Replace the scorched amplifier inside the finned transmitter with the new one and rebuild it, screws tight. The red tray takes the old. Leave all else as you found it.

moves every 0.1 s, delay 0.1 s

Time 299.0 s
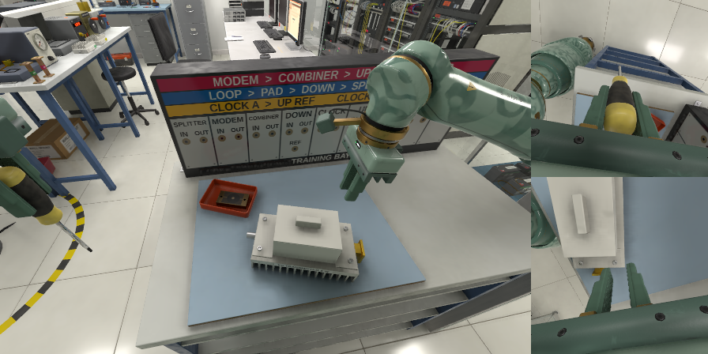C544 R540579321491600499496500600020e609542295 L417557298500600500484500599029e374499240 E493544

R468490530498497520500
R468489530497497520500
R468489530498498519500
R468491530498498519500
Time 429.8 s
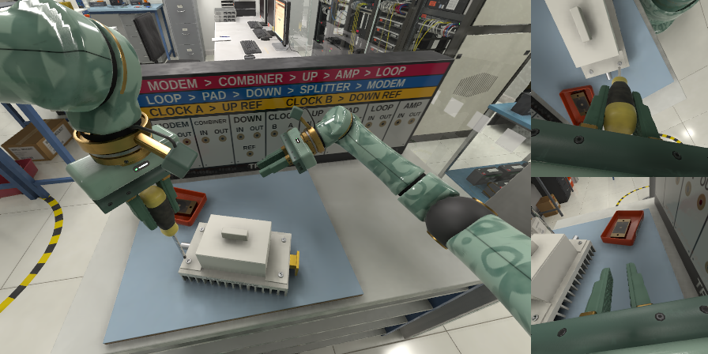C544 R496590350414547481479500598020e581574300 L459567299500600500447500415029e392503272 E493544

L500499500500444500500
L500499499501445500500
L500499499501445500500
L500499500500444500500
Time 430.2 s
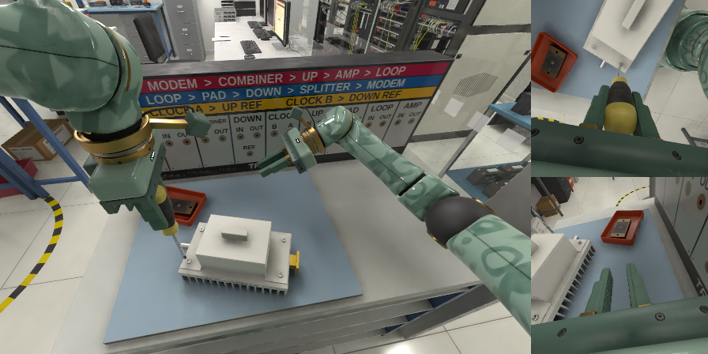C544 R496590350414547481479500598020e581574300 L459567299500600500528501404029e396494269 E493544

L499500500500444500500e507488495
L499499500500445500500e503495498
L500499500500445500500e501498499
L500499500500445500500e501500500
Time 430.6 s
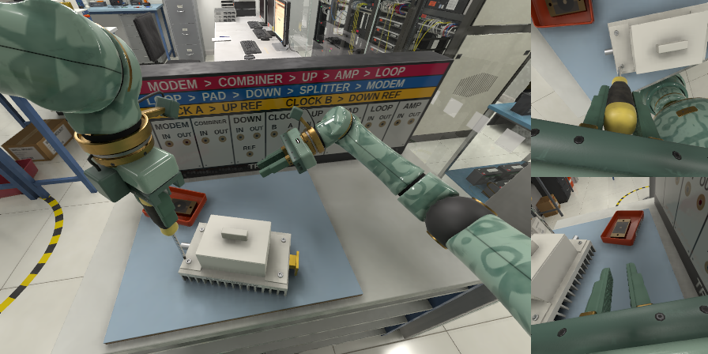C544 R495590351414547481479500598020e580574300 L458567300500600500590500457029e398489266 E493544

L500500500500445501500e499500500
L499499499500444501500e499501500
L499499499501444500500e498501499
L500499500501448500500
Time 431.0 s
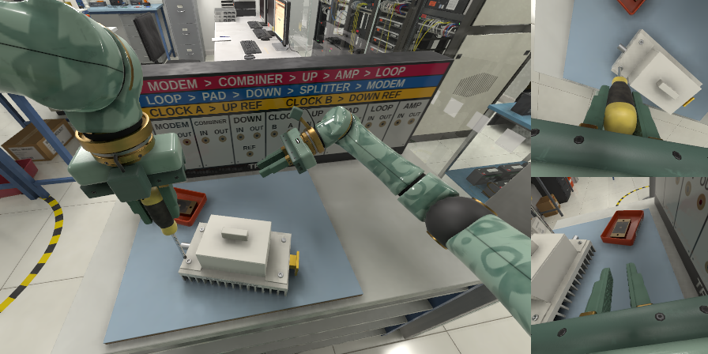C544 R495590351414547481479500598020e580574300 L458567300499600500593501537029e399489266 E493544

L500499500500468500500e505493497
L501499499500488500500
hold
hold
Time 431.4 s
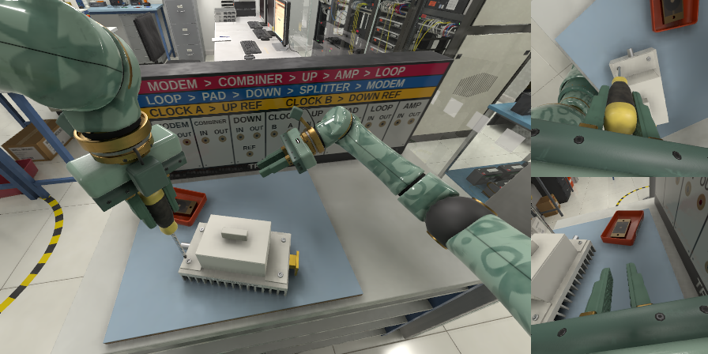C544 R495590351414547481479500598020e580574300 L458567300500600500563500578029e400487265 E493544

L501500498
L503501497
L503502498
L501503499
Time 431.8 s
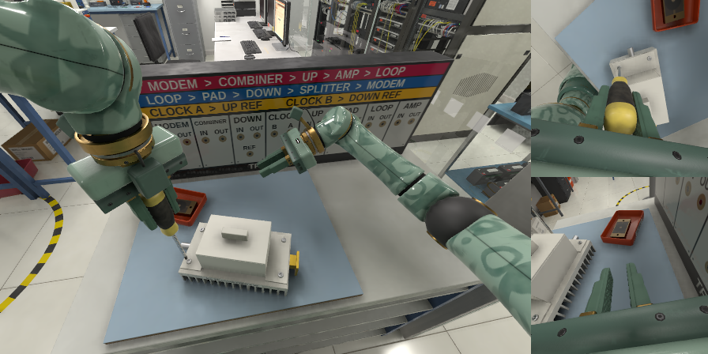C544 R495590351414547481479500598020e580574300 L459567299500600500563500577029e400487265 E493544

L500504499500502500500
L500505499500504500500
L500506499499509500500
L500506499499517499500
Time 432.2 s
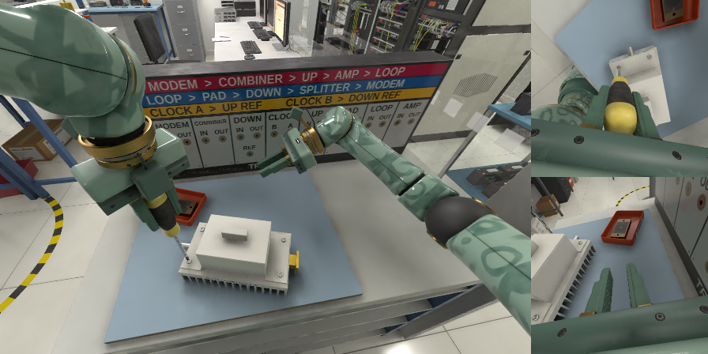C544 R495590351414547481479500598020e580574300 L459568299499600501565500576029e400487266 E493544

L499506499499533499500
L499506499499547499500
L499506499499554500500
L499503500500556500500
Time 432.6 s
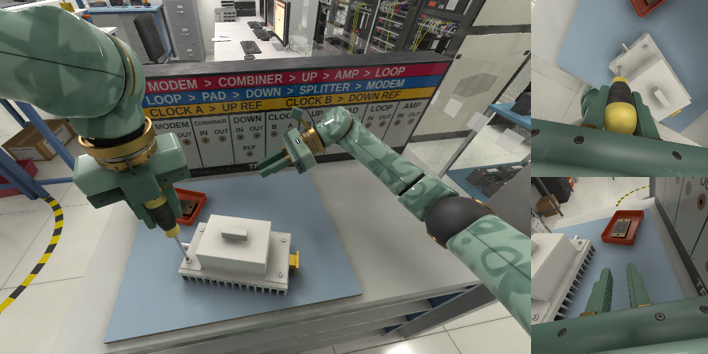C544 R495590351414547481479500598020e580574300 L459568299500600501588500548029e396493269 E493544

L499503499500556500500
L499503499500556500500
L499503499500556500500
L499503499500555501500
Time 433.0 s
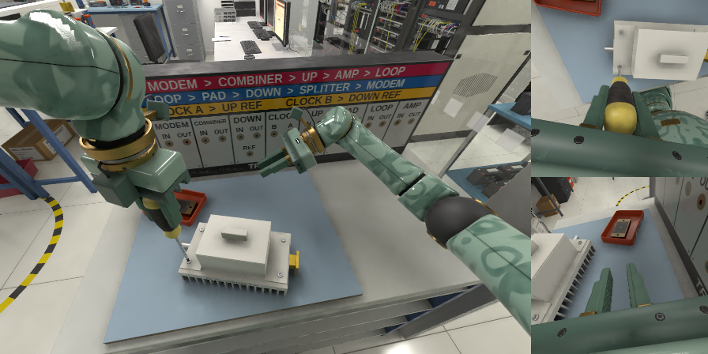C544 R495590351414547481479500598020e580574300 L459568299501600500591499458029e392503273 E493544

L499503499500556501500
L498503500500556501500
L498503500500556501500
L498503500500556501500
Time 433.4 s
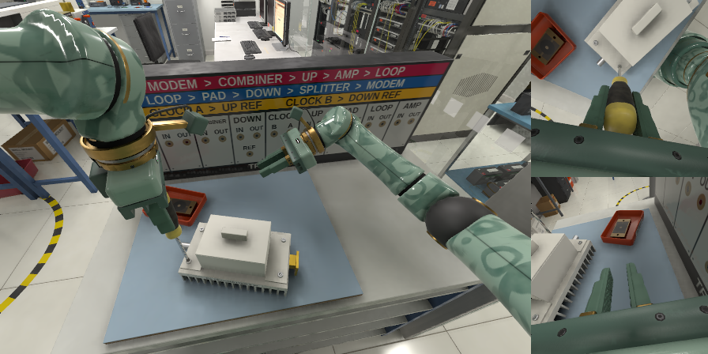C544 R495590351414547481479500598020e580574300 L459569299501600500541500409029e390512276 E493544

L499503500501556500500
L499503500501556500500
L499503500501556500500
L499503500501556500500e502525507
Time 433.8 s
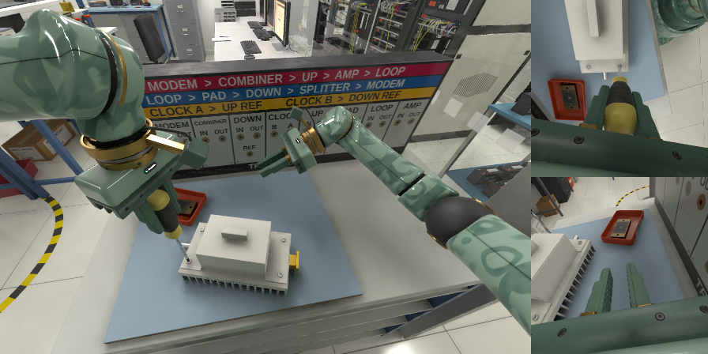C544 R495590351414547481479500598020e580574300 L459569299501600500461500408029e390520278 E493544

L499502500501556500500
L499502500501557500500
L499502500501556500500
L499502500501556500500
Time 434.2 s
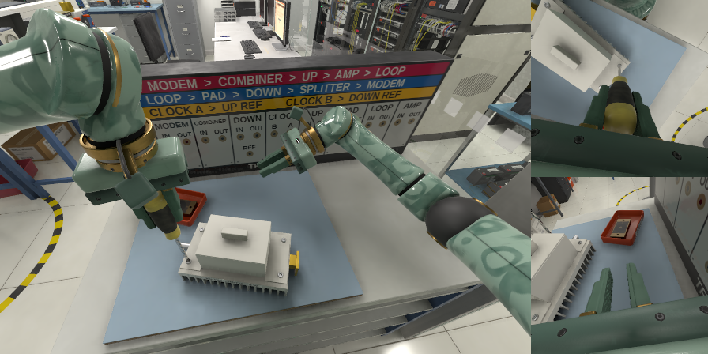C544 R495590351414547481479500598020e580574300 L459569299500600500403500477029e391529281 E493544

L499502500501556500500e502511502
L499503500501556500500e502505501
L499503500501556500500e500502500
L499503500500556501500e501503501
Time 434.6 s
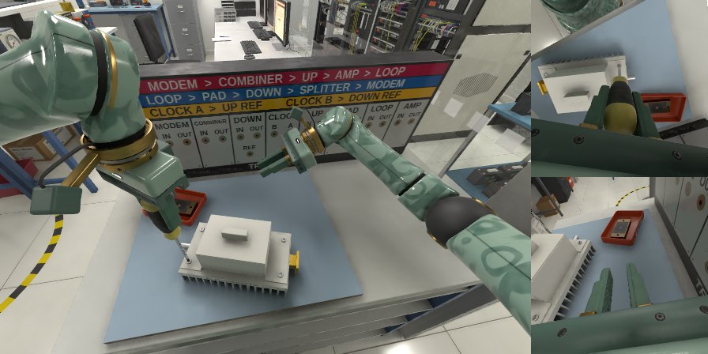C544 R496590351414547481479500598020e580574300 L459569299501600500417501556029e392534282 E493544

L499503501500556501500e501504501
L498503500501557500500e500505500
L498503500501556500500
L499503501501555501500
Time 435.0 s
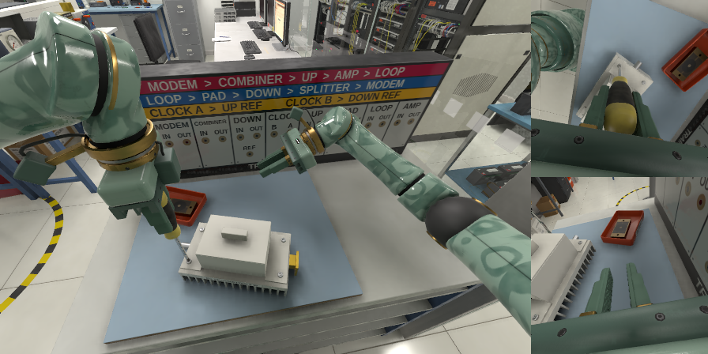C544 R495590351414547481479500598020e580574300 L459569299501600499476501597029e392536282 E493544

L499503501501556501500
L499503500501553500500
L499502500501533500500
L500502500500512500500
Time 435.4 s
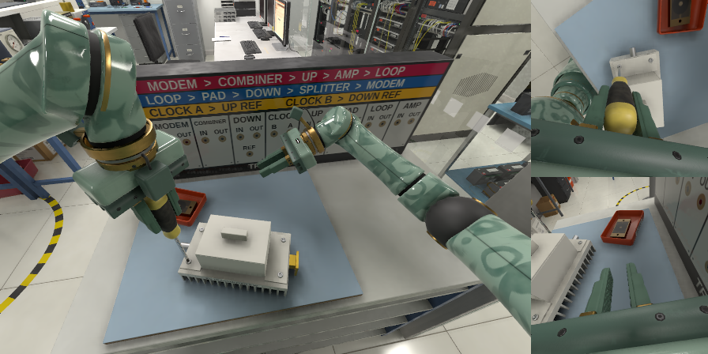C544 R495590351414547481479500598020e580574300 L459569299500600500562500579029e394542284 E493544

hold
hold
L499498500501496500500
L499494500501488500500
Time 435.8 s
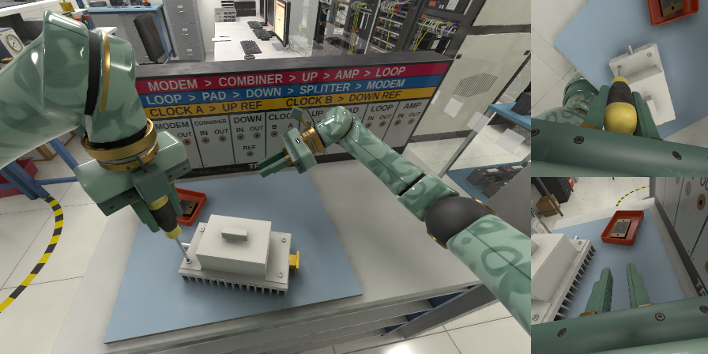C544 R495590351414547481479500598020e580574300 L459569299500600500570500572029e395543284 E493544

L500493500500470501500
L501496499500453501500e496484498
L500499499500446500500e495485496
L499500500501445500500
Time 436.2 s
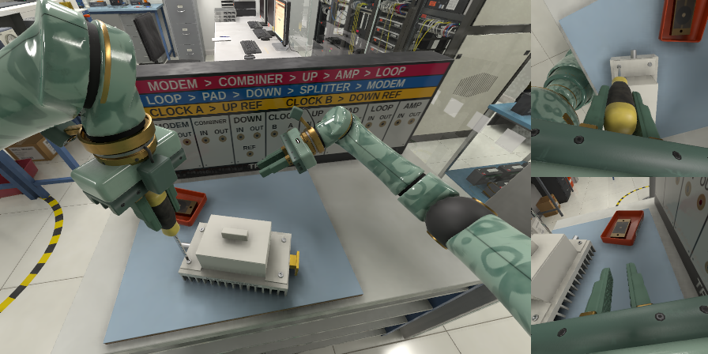C544 R495590351414547481479500598020e580574300 L459567299499600500534500594029e393537283 E493544

L499499500501445500500
L500499499500445500500
L500499499500444500500
L500499500500444500500
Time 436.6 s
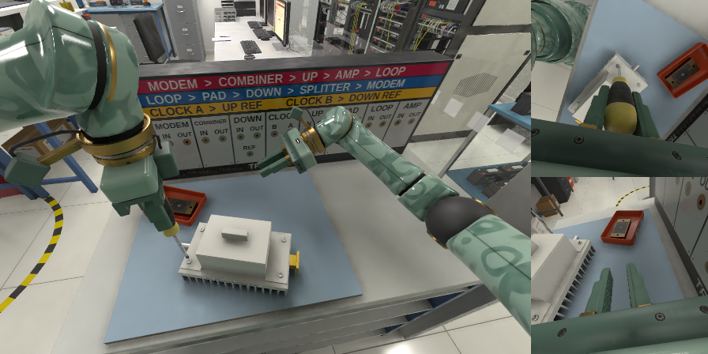C544 R496590351414547481479500598020e580574300 L459567299500600500453500588029e391528281 E493544

L499499500500445500500
L499499500500445501500
L500499500500444501500
L500499500501444500500
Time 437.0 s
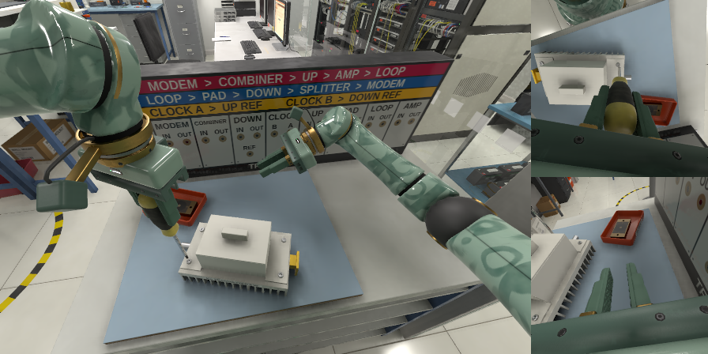C544 R496590351414547481479500598020e580574300 L459567299500600500403500524029e390519278 E493544

L499499500501445500500
L499499499500445500500
L500499499500444501500
L500499500500444501500
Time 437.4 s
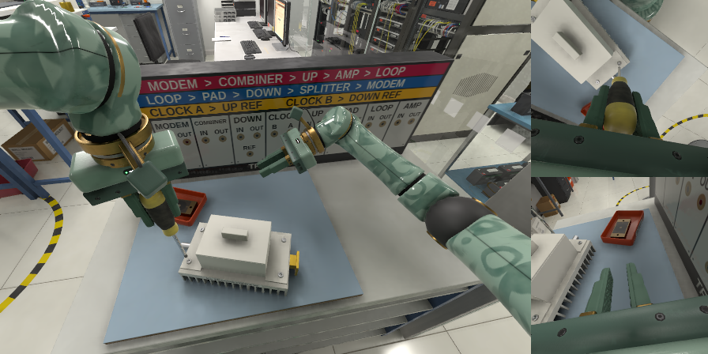C544 R496590351414547481479500598020e580574300 L459567299500600500417501444029e390510275 E493544

L500499500500444500500
L500499500500445500500
L499499499500445500500
L500499499500445500500
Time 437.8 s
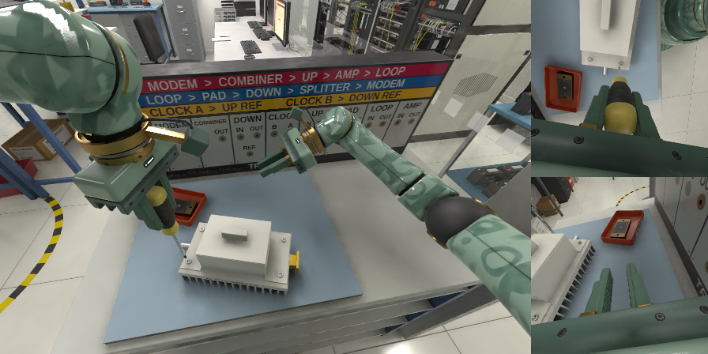C544 R496590351414547481479500598020e580574300 L459567300500600500486500401029e393501271 E493544

L500499500500444500500
L500499500500444501500
L499499500500445501500
L499499500500445500500e505492496
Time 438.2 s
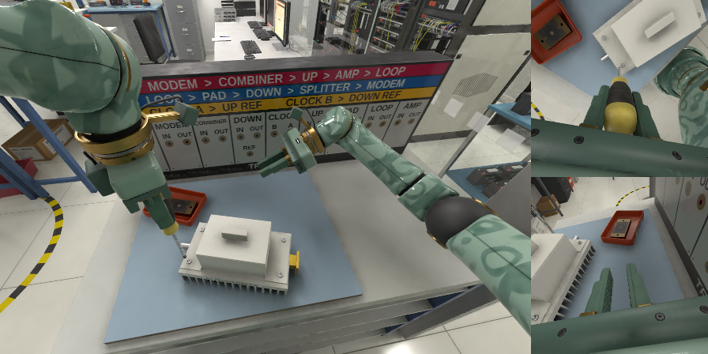C544 R496590351414547481479500598020e580574300 L458567300500600500565500424029e397492268 E493544

L500499500500445500500e499501500
L499500500500445500500e499502501
L500500499500445500500e501498499
L500499499500445500500e501498499
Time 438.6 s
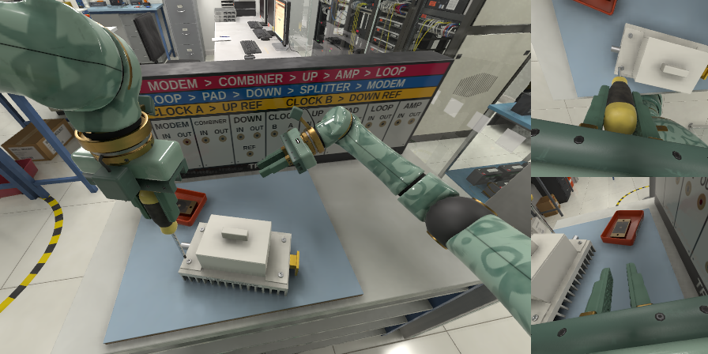C544 R496590351414547481479500598020e581574300 L458567300500600500599500486029e398489266 E493544

L500499499500444501500e500500500
L499499500500448501500e500501500
L500500500500468500500
L500499499500488500500
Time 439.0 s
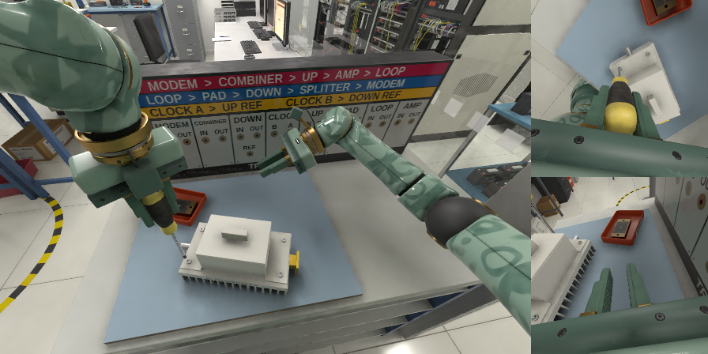C544 R495590350414547481479500598020e580574300 L458567300500600500571500570029e399489266 E493544

hold
hold
L503500498
L505501496501500499500
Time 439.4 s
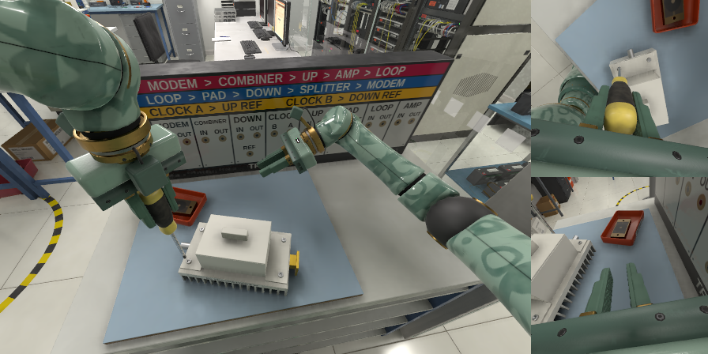C544 R496590351414547481479500598020e580574300 L458567300500600500563500577029e399488266 E493544

L504503496
L501503498500500500500
L500504500500502500500
L500504500500505500500
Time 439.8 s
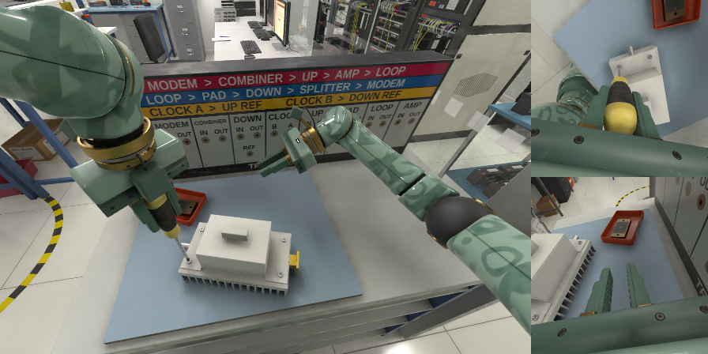C544 R496590351414547481479500598020e581574300 L459568299500600500563500577029e399488266 E493544

L500503500500509500500
L500503500500516500500
L500503500500532500500
L500503499500548499500
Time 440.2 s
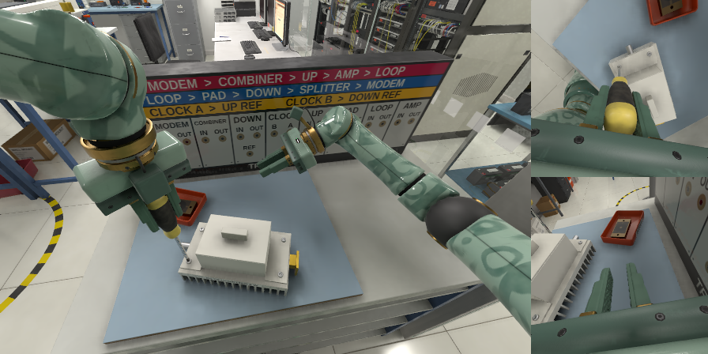C544 R495590351414547481479500598020e580574300 L459568299500600500574500568029e398490268 E493544

L499503499500554499500
L499503499500556499500
L499503499500556500500
L500503499500556500500
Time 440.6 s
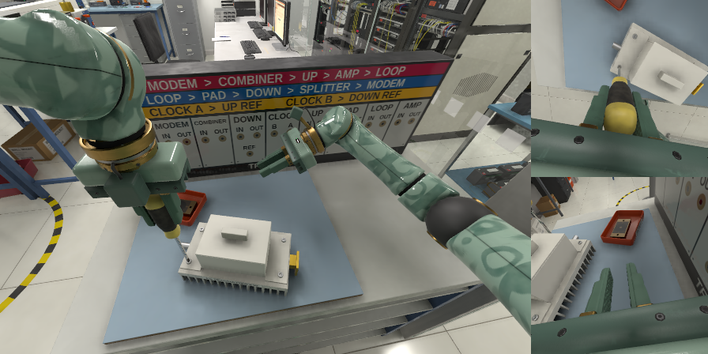C544 R495590350414547481479500598020e580574300 L459568299501600500600499498029e394499271 E493544

L499503499500556500500
L499503499500556500500
L499503499500556500500
L499503499500556501500
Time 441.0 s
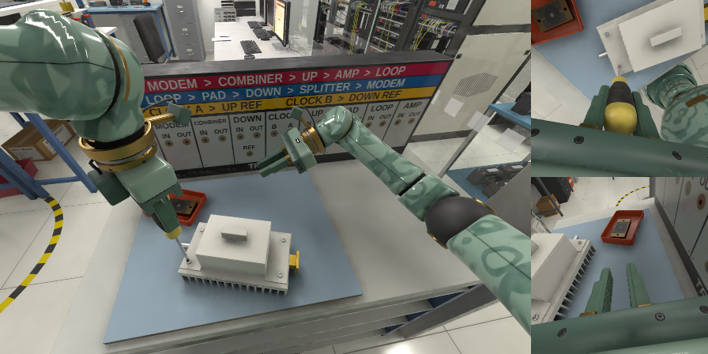C544 R495590350414547481479500598020e580574300 L459568299501600500574499433029e391508274 E493544

L499503500501556501500
L499503500501556500500
L498503500501556500500
L499503500501556500500e500525507
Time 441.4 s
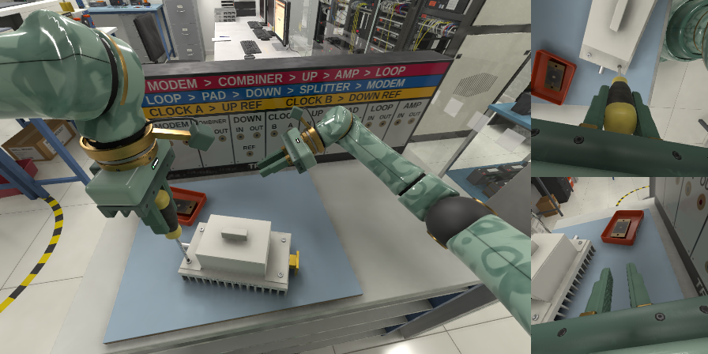C544 R495590351414547481479500598020e580574300 L459569299501600500490500400029e390517277 E493544

L499503500501555501500
L499503500501556500500
L499503500501556500500
L499503500501556500500e504525506
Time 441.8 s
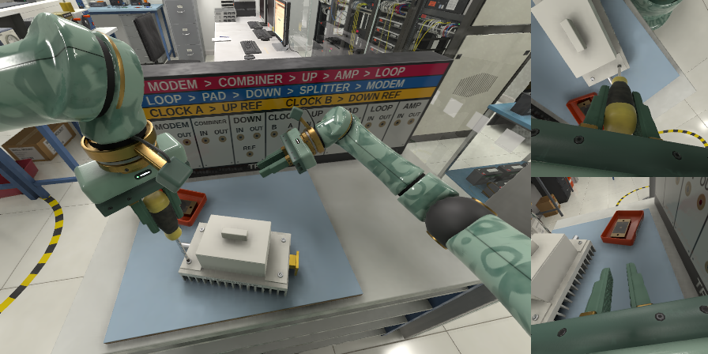C544 R495590351414547481479500598020e580574300 L459569299501600500420500440029e390526280 E493544

L499503500501556500500
L499503500501557500500e504518504
L499503500501556500500e500508501
L499503500501556500500e500503500
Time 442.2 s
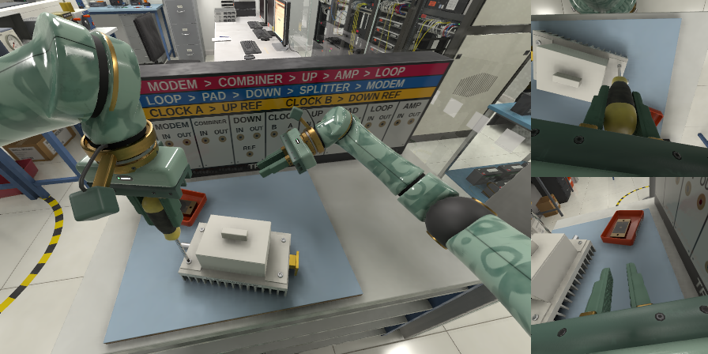C544 R495590351414547481479500598020e580574300 L459569299500600500402500519029e392534282 E493544

L500503500501556500500e500504500
L500503500501556500500e502504501
L500503500500556500500e499502500
L499503500500556500500e500502500
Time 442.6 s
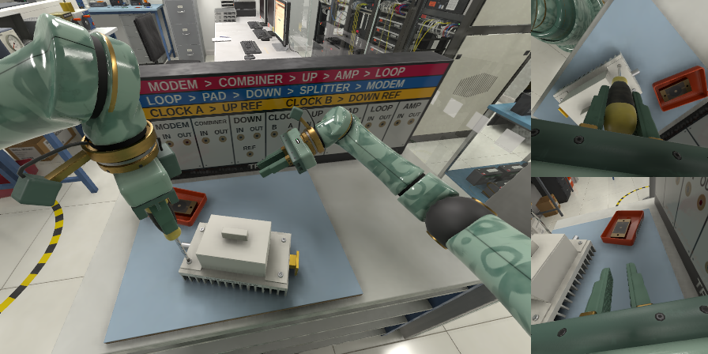C544 R495590351414547481479500598020e580574300 L459569299500600500447500585029e392535282 E493544

L499503500500556500500e501508501
L499503500501556500500
L500503500501556500500
L500503500501553500500
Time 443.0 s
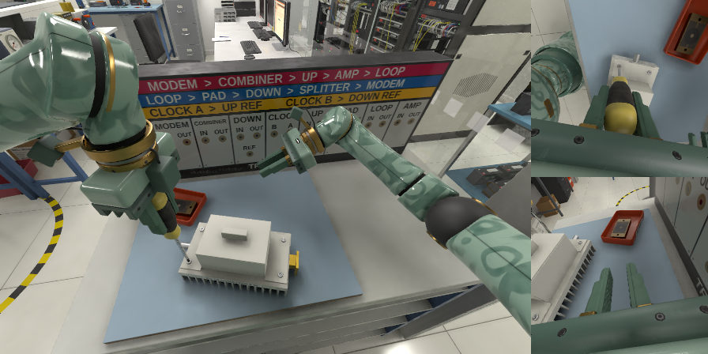C544 R495590351414547481479500598020e580574300 L459569299500600500526500597029e392538283 E493544

L500503500500535500500
hold
hold
hold
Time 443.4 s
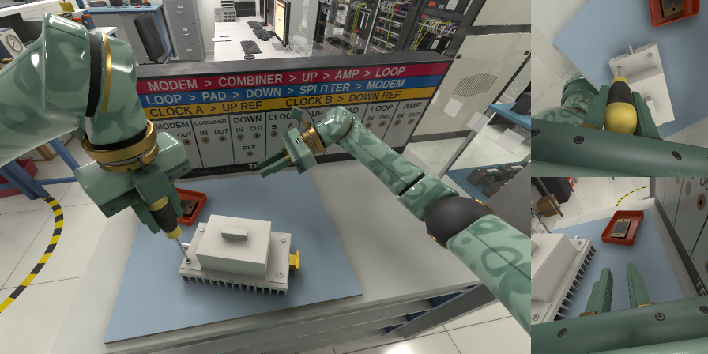C544 R495590351414547481479500598020e580574300 L459569299500600500568500573029e394542284 E493544

L500502499500498500500
L500501499500494500500
L500497499500494500500
L500494499500494500500
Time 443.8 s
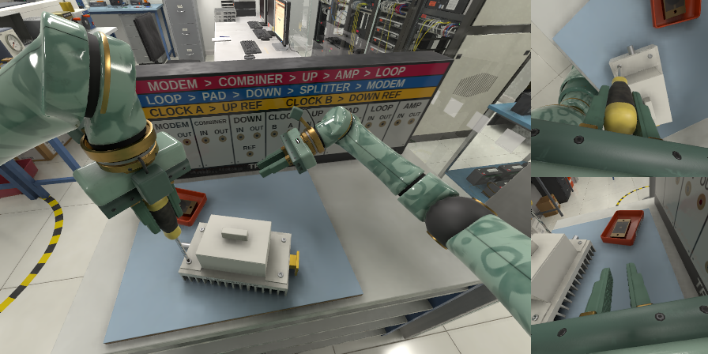C544 R496590351414547481479500598020e580574300 L459569299500600500564500577029e394541284 E493544

L500494500500478500500
L500497499500458500500
L499499498500450500500
L499499498500448500500
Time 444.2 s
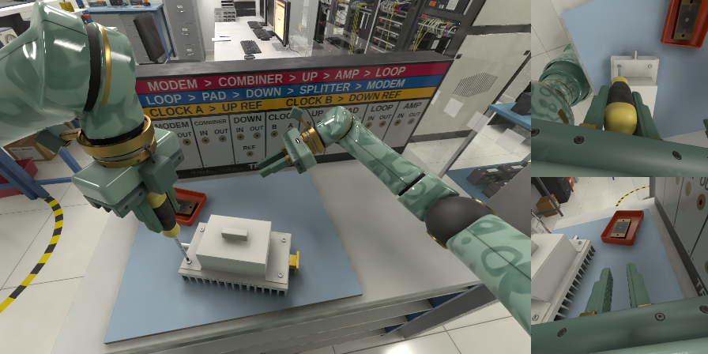C544 R495590351414547481479500598020e580574300 L459567299500600500526500596029e393536283 E493544

L499499497500448500500e494483494
L499499497500448500500
L498499497500448500500
L498499497500452501500
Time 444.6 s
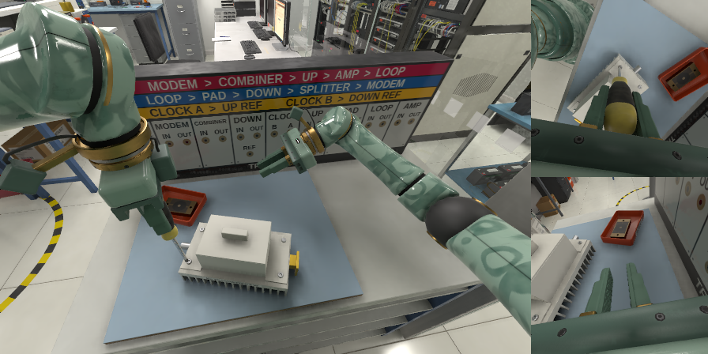C544 R496590351414547481479500598020e580574300 L459567298500600500450500587029e390528280 E493544

L499499498500470501500
L500499499500490500500
hold
hold
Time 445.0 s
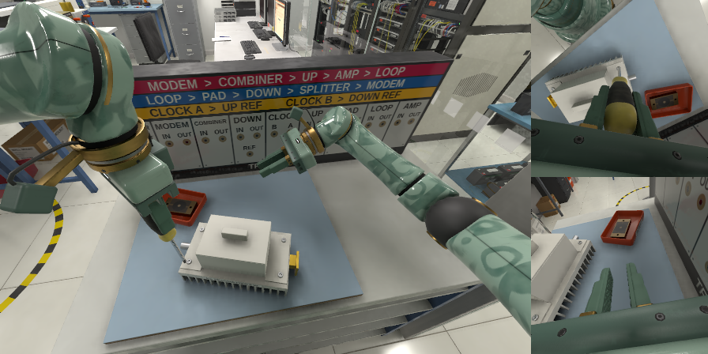C544 R495590351414547481479500598020e580574300 L458567297500600500422500563029e389523278 E493544

L503500501
L505501503
L503503503
L501504501
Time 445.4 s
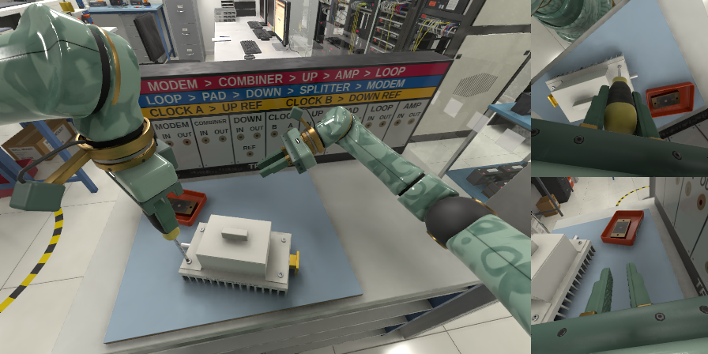C544 R495590351414547481479500598020e580574300 L459568298500600500423500564029e390523279 E493544

L500504499501502500500
L500503499501504500500
L500502499500509500500
L500502500500516500500
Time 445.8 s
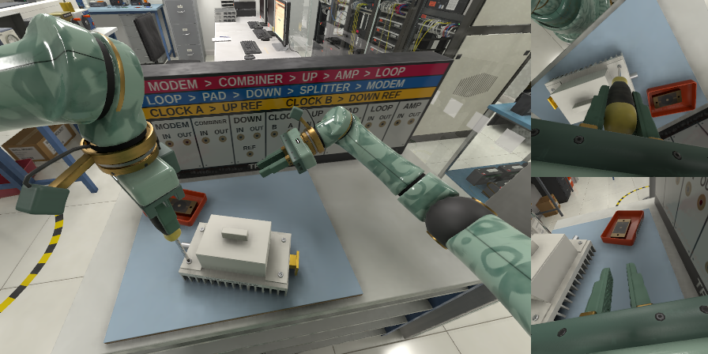C544 R495590351414547481479500598020e580574300 L459569298500600501426499567029e390524280 E493544

L500502500500527499500
L500502500500535499500
L500502499500525499500
L500502499500512500500
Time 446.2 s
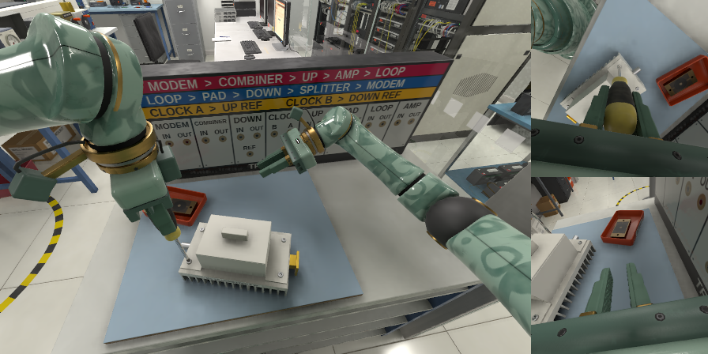C544 R496590351414547481479500598020e580574300 L459569298500600500454500589029e391528281 E493544

hold
hold
L500502499500515500500
L500502499500524500500
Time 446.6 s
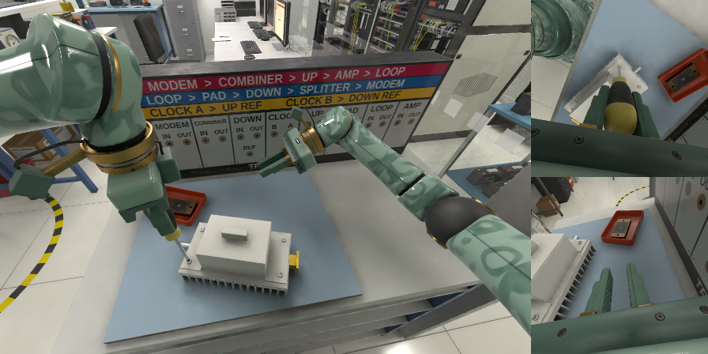C544 R495590351414547481479500598020e580574300 L459569298500600501459499591029e391528281 E493544

L500502499500519500500
hold
hold
L501502500500499500500
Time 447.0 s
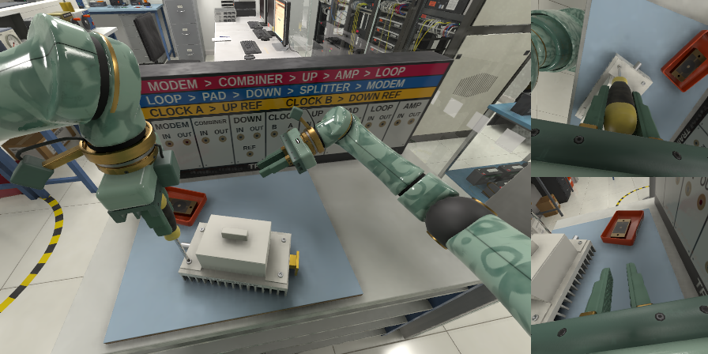C544 R495590351414547481479500598020e580574300 L459569298500600501476499597029e391531281 E493544

R500498498500500500532 L501500500499495500500
R500489491 L500494499
R500477483500501500500 L500486499500494499500
R500466474 L500474499501476500500
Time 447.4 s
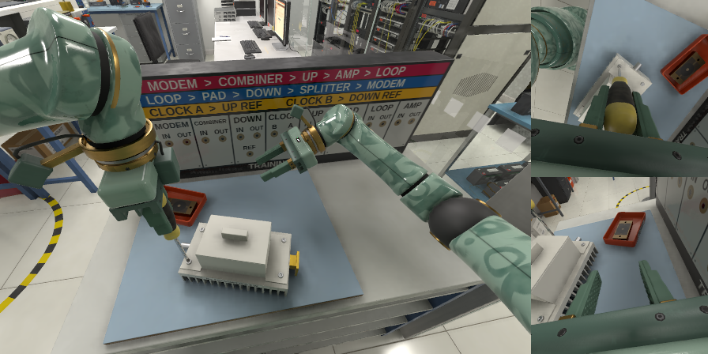C544 R495587348414547482479500598052e582574299 L459567298500600500471500596029e391529281 E493544

R500460468500501500500 L501467499500456500500
R499457466500501500500 L503468502499447498500
R499456466500501500500 L505475504499446495500
R499456466500501500500 L506480506499445493500
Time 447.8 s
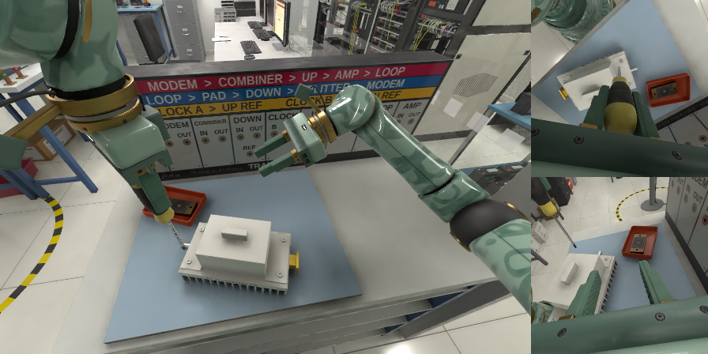C544 R495570335413547484482500598052e589573297 L460555299503600500419502559029e391515278 E493544

R499458467 L507485507498445492500
R499466474500500500500 L509492508496445491500
R499476482 L510498509494445489500
R500487490499500500500 L510501510492446488500
